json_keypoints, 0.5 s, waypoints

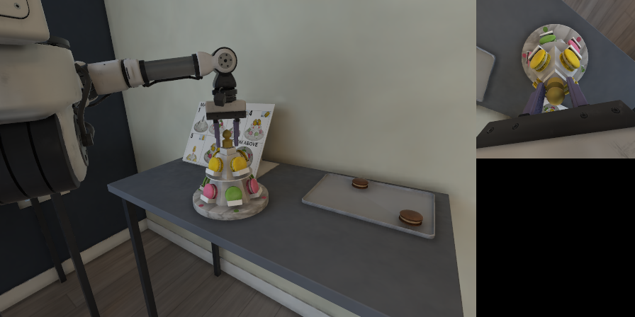R 724 -6 1041, 0 1 -100, -51 86 1, 42. Base. Camera 104 -311 1225, 87 38 -32, 39 -92 -5
{"arm": {"points": [723.6, -7.8, 1160.7, 739.2, -33.1, 1040.4, 707.9, 20.3, 1041.0]}, "base": [0.0, 0.0, 0.000]}

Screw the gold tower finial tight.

{"arm": {"points": [724.3, -7.3, 1161.4, 755.2, -4.5, 1041.4, 693.3, -7.3, 1041.4]}, "base": [-0.3, -0.1, 0.000]}
